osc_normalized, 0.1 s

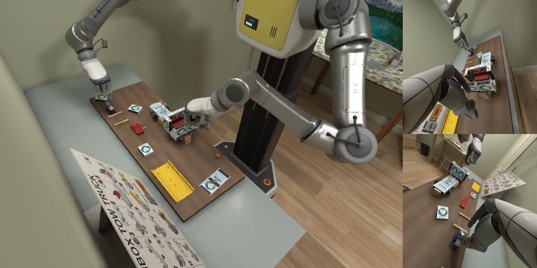R 642 -296 949, 0 4 -100, 4 100 4, 15, tips 15 29 134, 17 73 136, 7 47 80, -11 44 71. L 485 86 984, 2 -5 -100, -54 84 -5, 10, tips 17 -32 122, 18 -69 124, 7 -48 77, -11 -44 71. Base. Camera 879 525 1535, -49 -51 -70, -77 64 7

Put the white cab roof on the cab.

[0.000, 0.000, 0.000, 0.000, 0.000, 0.000, 0.72, 0.000, 0.000, 0.000, 0.000, 0.000, 0.000, 0.000, 0.000, 0.000, 0.000, 0.000, 0.000, 0.016, 0.069, -0.013, 0.005, -0.004, 0.165, 0.81, 0.000, 0.000, 0.000, 0.000, 0.000, 0.000, 0.000, 0.000, 0.000, 0.000, 0.000, 0.000, 0.000, 0.000, 0.000]
